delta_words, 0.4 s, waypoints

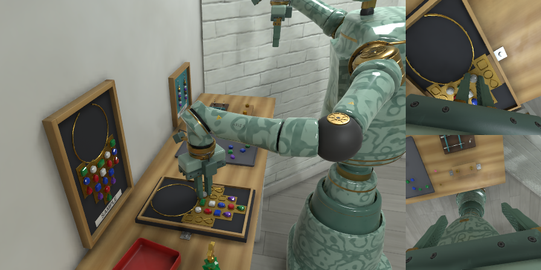R 260 257 1151, 0 100 0, 25 0 97, 110. L -16 526 633, 1 100 0, 86 -1 51, 14. Base. Camera 558, -2 49 87, 100 4 0

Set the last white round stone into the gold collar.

R right 0 L down 3 away 1 tipaway 0 open 15 B500499500
